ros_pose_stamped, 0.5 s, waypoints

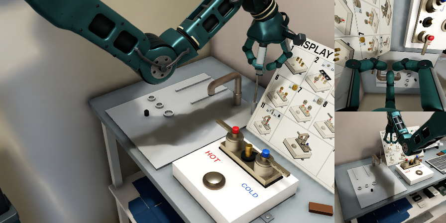R 590 -141 204, -1 -1 -100, -82 58 1, 13, tips 0 -17 135, 12 7 135, -12 7 135. Base. Camera -131 -602 693, 52 61 -59, 74 -67 -4
pose: {position: {x: 0.5895, y: -0.1406, z: 0.2041}, orientation: {x: 0.459, y: -0.889, z: 0.000, w: 0.007}}
gripper: {position: 0.0132}
thumb: {thumb_x: 0.0000, thumb_y: -0.0168, thumb_z: 0.1349}
index: {index_x: 0.0118, index_y: 0.0068, index_z: 0.1347}
middle: {middle_x: -0.0123, middle_y: 0.0071, middle_z: 0.1348}
base: {forward: 0.0000, left: 0.0000, turn_left: 0.000}

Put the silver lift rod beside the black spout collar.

pose: {position: {x: 0.6572, y: -0.0869, z: 0.1747}, orientation: {x: 0.560, y: -0.829, z: 0.001, w: -0.001}}
gripper: {position: 0.0164}
thumb: {thumb_x: 0.0000, thumb_y: -0.0163, thumb_z: 0.1369}
index: {index_x: 0.0150, index_y: 0.0089, index_z: 0.1367}
middle: {middle_x: -0.0145, middle_y: 0.0082, middle_z: 0.1368}
base: {forward: 0.0001, left: 0.0000, turn_left: 0.000}
